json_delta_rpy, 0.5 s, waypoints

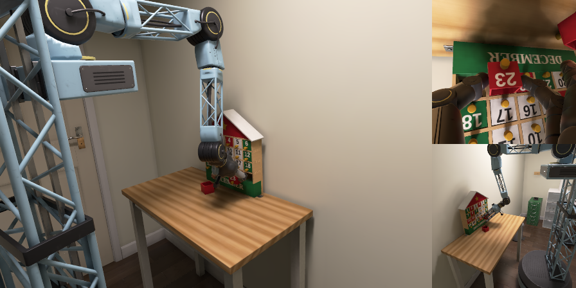R 686 -77 101, 74 13 -66, -4 99 16, 46, tips 0 -36 176, 30 97 176, 0 34 178, -30 94 176. Camera -294 -697 562, 78 57 -25, 57 -82 -7

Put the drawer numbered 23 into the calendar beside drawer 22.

{"arm": {"position": {"x": 13.2, "y": 1.7, "z": 5.0}, "rotation": {"roll": 0.6, "pitch": 5.7, "yaw": -5.3}, "grip": 0.20, "thumb": {"thumb_x": 0.0, "thumb_y": 12.9, "thumb_z": -3.7}, "index": {"index_x": 0.0, "index_y": 0.3, "index_z": -0.2}, "middle": {"middle_x": 0.0, "middle_y": -19.8, "middle_z": -5.6}, "ring": {"ring_x": 0.0, "ring_y": -0.1, "ring_z": 0.1}}}
